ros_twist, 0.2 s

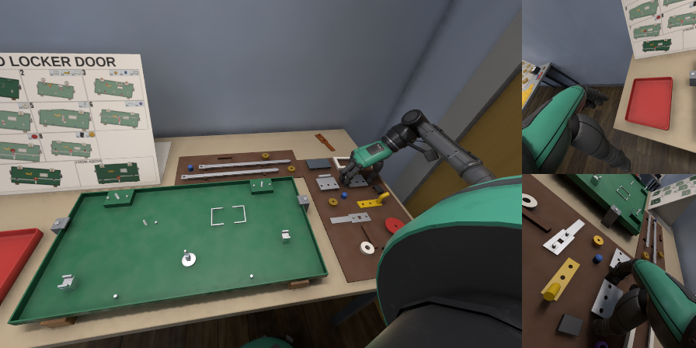R 361 -567 17, -1 0 -100, 35 94 0, 69, tips 15 5 125, 24 89 126, 7 89 125, -10 40 66, -21 39 59. L 399 399 260, 1 -1 -100, -94 -34 -1, 96, tips 15 12 123, 21 -106 124, 4 -106 125, -13 -107 122, -28 -104 102. Base. Head -30 40. Camera 118 -42 498, 60 -38 -70, -49 -87 5

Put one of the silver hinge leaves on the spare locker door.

right_twist: {linear: {x: 0.000, y: 0.000, z: 0.000}, angular: {x: 0.00, y: 0.00, z: 0.00}}
right_gripper: {position: 0.063}
right_thumb: {thumb_x: 0.000, thumb_y: 0.013, thumb_z: 0.000}
right_index: {index_x: 0.000, index_y: -0.019, index_z: 0.000}
right_middle: {middle_x: 0.000, middle_y: -0.025, middle_z: -0.004}
right_ring: {ring_x: 0.000, ring_y: 0.000, ring_z: 0.000}
right_little: {little_x: 0.000, little_y: 0.000, little_z: 0.000}
left_twist: {linear: {x: 0.000, y: 0.000, z: 0.000}, angular: {x: 0.00, y: 0.00, z: 0.00}}
left_gripper: {position: 0.096}
left_thumb: {thumb_x: 0.000, thumb_y: 0.000, thumb_z: 0.000}
left_index: {index_x: 0.000, index_y: 0.000, index_z: 0.000}
left_middle: {middle_x: 0.000, middle_y: 0.000, middle_z: 0.000}
left_ring: {ring_x: 0.000, ring_y: 0.000, ring_z: 0.000}
left_little: {little_x: 0.000, little_y: 0.000, little_z: 0.000}
cmd_vel: {linear: {x: 0.000, y: 0.000}, angular: {z: 0.00}}
head: {pan: 0.00, tilt: 0.00}
